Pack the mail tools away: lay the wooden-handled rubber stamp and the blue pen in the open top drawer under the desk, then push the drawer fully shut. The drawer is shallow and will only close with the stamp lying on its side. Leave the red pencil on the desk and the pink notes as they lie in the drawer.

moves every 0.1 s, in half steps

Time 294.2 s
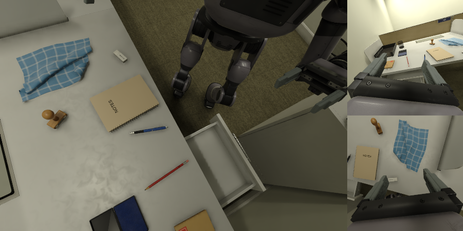C570 R443588373472590467421497561094e515541347 L589580298413511452460541582094e666632356

hold
R500504500 L500504500
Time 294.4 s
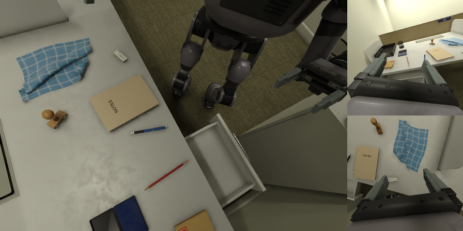C570 R443588373472590467421497561094e515541347 L589580298413511452460541582094e666632356

R500516500e500516500 L500516500e500516500
R500530500e500532500 L500530500e499532498
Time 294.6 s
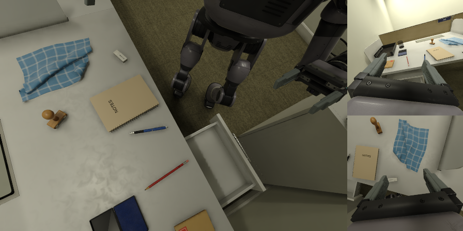C570 R443589373472590467421497561094e515542347 L589581298413511452460541582094e666633356

R500544500e500544500 L500544500e500544500
R500552500e499548498 L500552500e503546510
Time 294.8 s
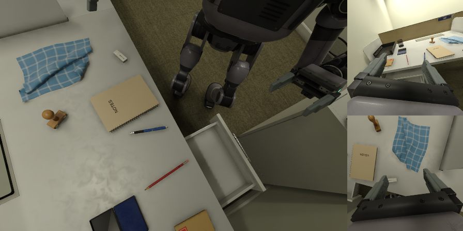C570 R443594373472590468421497561094e515546347 L589585298413511452460541582094e666637356

R500554500e499548498 L500554500e503546510
R500548500e500544500 L500548500e502544504
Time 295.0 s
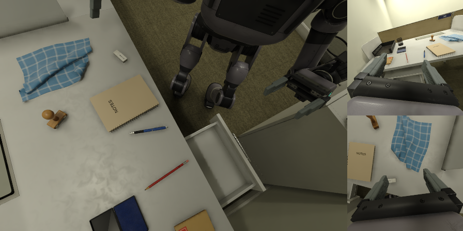C570 R443601373472590468421497561094e515552347 L589592298413511452460541582094e667642357

R500544500e500542500 L500544500e500544500
R500542500e500544500 L500542500e499544498
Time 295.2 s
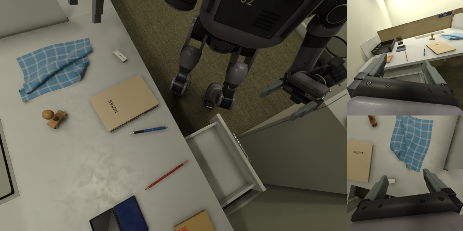C570 R443605373472590468421497561094e515556347 L589597298413511452460541582094e667647357

R500542500e500544500 L500542500e499544498
R500542500e500544500 L500542500e499544498
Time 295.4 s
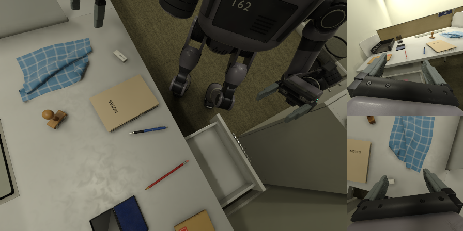C570 R443609373472590468421497561094e515561347 L589600298413511452460541582094e667651357

R500542500e500542500 L500542500e499542498
R500540500e500542500 L500540500e500542496
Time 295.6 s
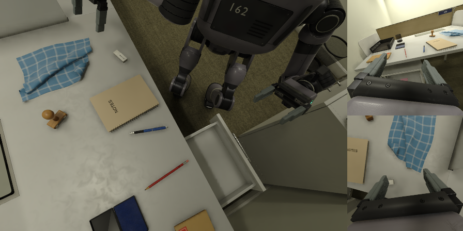C570 R443613373472590467421497561094e515565347 L589605298413511452460541582094e666656357

R500528500e501534502 L500528500e497538486
R500512500 L500514500e498522488
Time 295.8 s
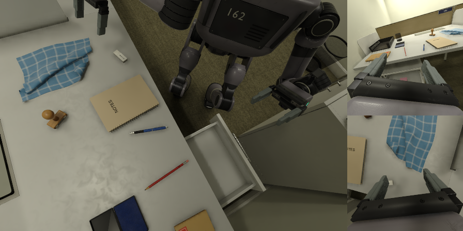C570 R443617373472590467421497561094e515569347 L589609298413511452460541582094e666660356

R500502500 L500502500
hold
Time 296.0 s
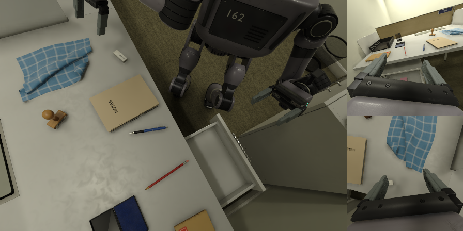C570 R443616373472590467421497561094e515570347 L589608298413511452460541582094e666661355

hold
hold
L474502498505498497460
